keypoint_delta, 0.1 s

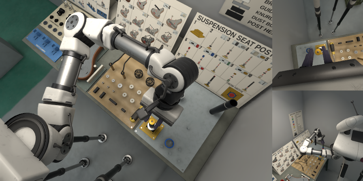R 5 509 52, -28 89 -37, -80 0 61, 29. Base. Camera 790, -9 95 31, 100 9 0

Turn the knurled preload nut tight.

R497497496503505511509504504
